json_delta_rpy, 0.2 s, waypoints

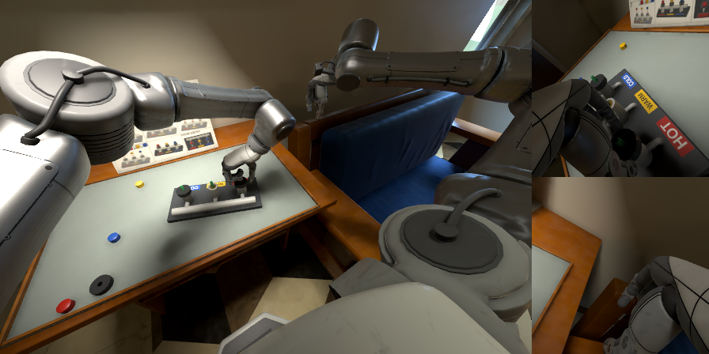R 569 -483 228, 0 0 -100, 96 -26 0, 29, tips 14 20 134, 17 82 135, 7 47 80, -11 43 71. L 520 -167 91, 0 0 -100, -38 -92 0, 27, tips 14 -21 134, 16 -80 135, 7 -47 80, -11 -43 71. Base. Camera 126 -44 503, 62 -35 -70, -49 -87 0

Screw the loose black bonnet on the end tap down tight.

{"right": {"position": {"x": 0.2, "y": 0.0, "z": -0.2}, "thumb": {"thumb_x": 0.2, "thumb_y": -0.8, "thumb_z": 0.2}, "index": {"index_x": 0.0, "index_y": 0.1, "index_z": 0.0}, "middle": {"middle_x": 0.0, "middle_y": 0.0, "middle_z": 0.1}, "ring": {"ring_x": 0.0, "ring_y": 0.3, "ring_z": -0.6}}, "left": {"position": {"x": 0.0, "y": 0.4, "z": -0.2}, "rotation": {"roll": 0.2, "pitch": 0.3, "yaw": 13.8}, "grip": 0.20, "thumb": {"thumb_x": 0.8, "thumb_y": -3.7, "thumb_z": 0.0}, "index": {"index_x": 0.0, "index_y": 4.8, "index_z": 0.0}, "middle": {"middle_x": 0.0, "middle_y": 0.0, "middle_z": -0.4}, "ring": {"ring_x": 0.0, "ring_y": -0.1, "ring_z": 0.1}}}
